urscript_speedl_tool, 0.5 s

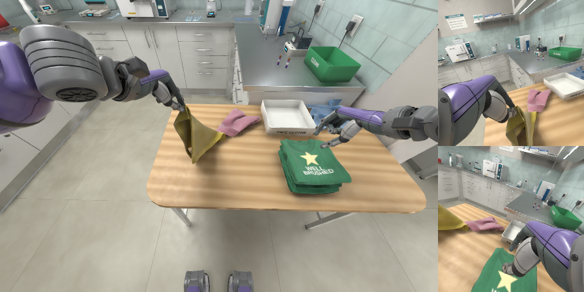R 299 319 281, -31 95 6, -4 -7 100, 17, tips 15 24 125, 15 69 126, 6 43 75, -10 40 67. L -103 244 324, 41 90 13, 1 14 -99, 0, tips 16 -44 123, 16 -59 127, 7 -45 63, -11 -43 55. Base. Head 0 52. Camera 1310, 0 79 62, 100 0 0

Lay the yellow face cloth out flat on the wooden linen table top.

speedl(in_tool([0.000, 0.000, 0.000, 0.01, 0.00, 0.00]), a=5) # right
rq_move(211) # right
set_thumb([0.000, 0.000, 0.000]) # right
set_index([0.000, 0.000, 0.000]) # right
set_middle([0.000, 0.000, 0.000]) # right
set_ring([0.000, 0.000, 0.000]) # right
speedl(in_tool([0.000, 0.000, 0.000, 0.00, 0.00, 0.00]), a=5) # left
rq_move(255) # left
set_thumb([0.000, 0.000, 0.000]) # left
set_index([0.000, 0.000, 0.000]) # left
set_middle([0.000, 0.000, 0.000]) # left
set_ring([0.000, 0.000, 0.000]) # left
set_base([-0.085, -0.016, 0.005])
set_head([0.00, 0.00])
